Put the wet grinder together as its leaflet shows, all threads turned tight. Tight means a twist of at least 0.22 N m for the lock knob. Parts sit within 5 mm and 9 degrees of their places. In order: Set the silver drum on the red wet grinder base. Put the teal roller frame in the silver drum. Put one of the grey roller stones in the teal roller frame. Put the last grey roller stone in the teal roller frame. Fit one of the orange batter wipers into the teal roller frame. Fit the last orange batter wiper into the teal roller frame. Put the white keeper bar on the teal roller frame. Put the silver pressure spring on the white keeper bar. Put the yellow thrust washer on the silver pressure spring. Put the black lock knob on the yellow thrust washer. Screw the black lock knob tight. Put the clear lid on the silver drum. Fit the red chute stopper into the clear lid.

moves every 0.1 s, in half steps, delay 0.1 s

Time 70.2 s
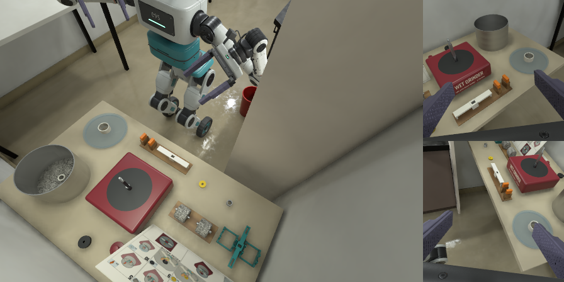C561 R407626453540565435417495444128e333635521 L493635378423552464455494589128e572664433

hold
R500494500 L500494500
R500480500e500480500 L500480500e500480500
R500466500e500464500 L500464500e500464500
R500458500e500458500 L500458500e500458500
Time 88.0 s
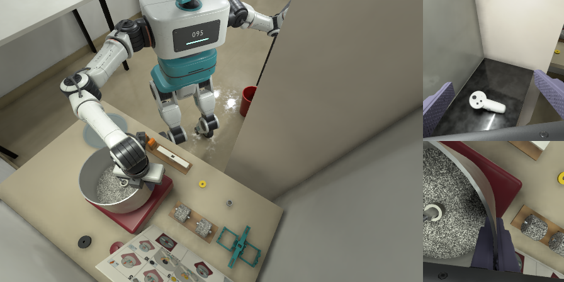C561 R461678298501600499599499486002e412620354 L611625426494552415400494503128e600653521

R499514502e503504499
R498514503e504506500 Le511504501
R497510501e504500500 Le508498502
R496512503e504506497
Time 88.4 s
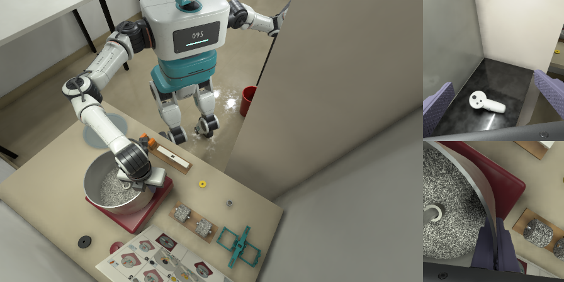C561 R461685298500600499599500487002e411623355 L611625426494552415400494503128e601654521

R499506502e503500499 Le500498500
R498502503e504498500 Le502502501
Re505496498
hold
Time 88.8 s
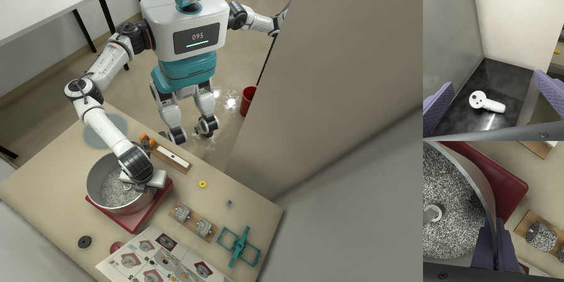C561 R461688298500600500599500487002e412625354 L612625426494552415400494503128e601654521

hold
hold
R498502503501500498532
hold
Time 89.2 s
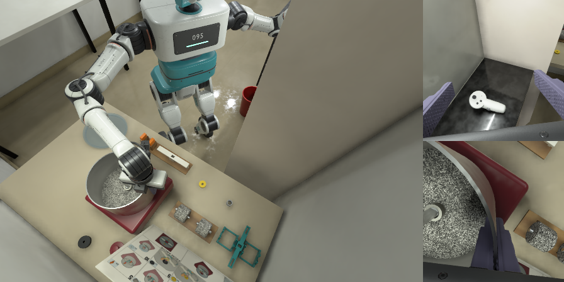C561 R461687298500600500599500486002e412625354 L611625426494552415400494503128e601654521

hold
hold
hold
hold
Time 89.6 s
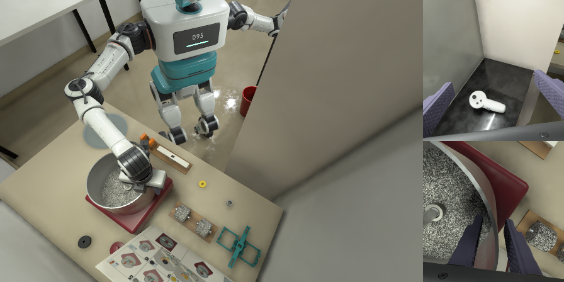C561 R461687298500600500599500486034e412625354 L611625427494552415400494503128e601654521

R500498500e503490499
R500476500
R500448500
R502428501
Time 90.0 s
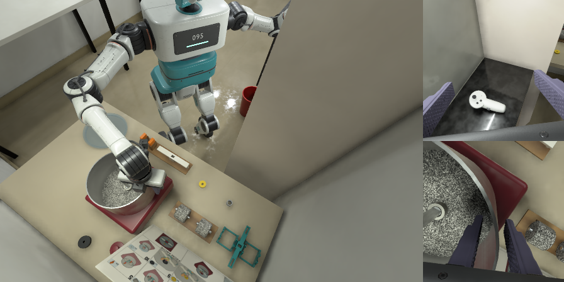C561 R461684298500600500599500486034e412623354 L611625427494552415400494503128e601654521

R500418500
R500414500
R498412503
R492416514
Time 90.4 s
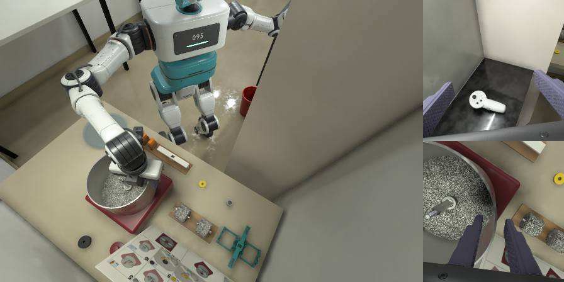C561 R461666298500600500599500486034e414616355 L612625427494552415400494503128e601654521

R483424530
R468456558e440476521
R454490582e410492530
R446506591502500501500
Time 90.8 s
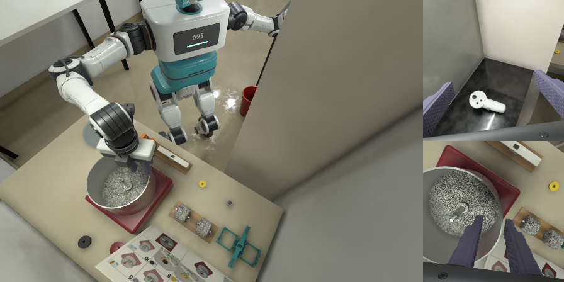C561 R456653307500600499599500486034e408610357 L612625427494552415400494503128e601654521

R447508594
R449508595
R447508594
R447508594
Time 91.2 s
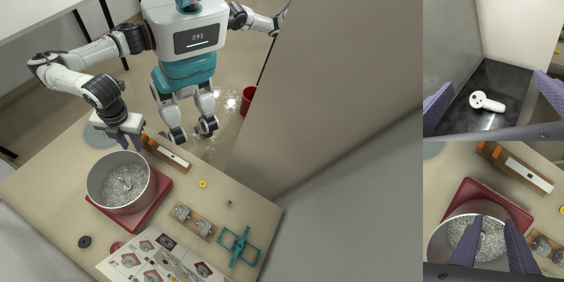C561 R445655328500600499599500487034e389613366 L612625427494552415400494503128e601654521

R450508589
R459506573
R471504555
R485502531
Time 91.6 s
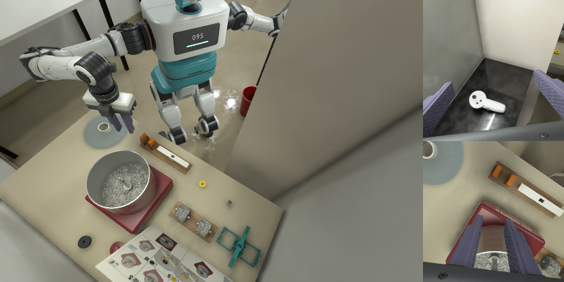C561 R435656345500600499599500486034e375618376 L611625427494552415400494503128e601654521

hold
hold
hold
hold
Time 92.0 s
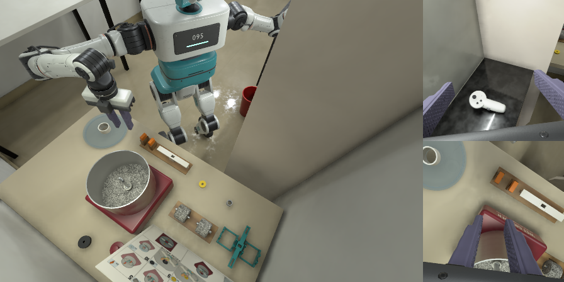C561 R434656347500600500599500487034e373619379 L612625427494552415400494503128e601654521

B503500507
B510500520
B518501535
R504502497 L503502499 B524501547
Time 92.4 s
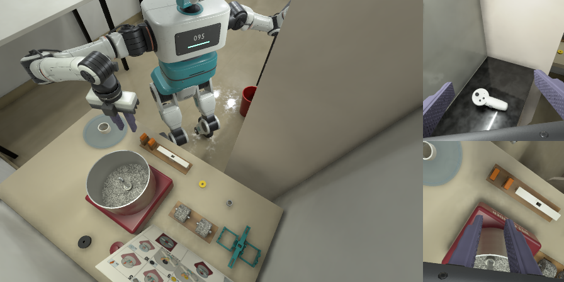C561 R438656345500600500599500489034e376619374 L613625429497552415400495501128e601654523

B529501558
R503500499 L501500503 B533502566
B536503571
B537503573
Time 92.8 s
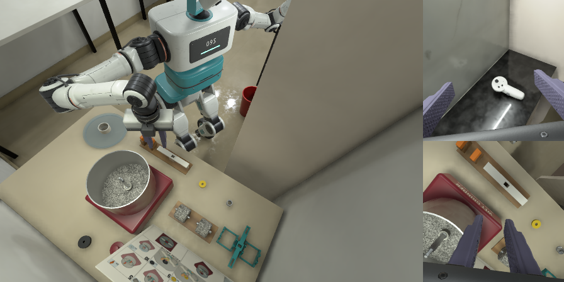C561 R466656330500600500600500506034e401619348 L625625442511552415401495484128e596654533

B536502573
B534502569
B531502562
B527502553
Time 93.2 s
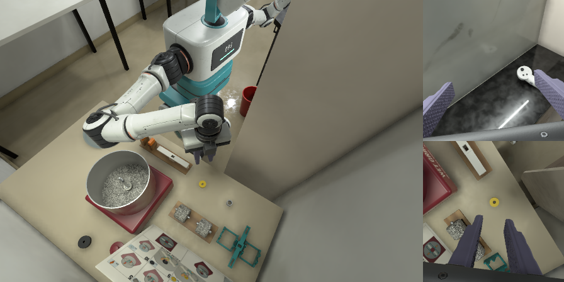C561 R506656317499600500596500528034e438619321 L636625462529552420407494463128e589654544

B521501542
L498500499 B514500529
R496500500 B507500515
L499498497
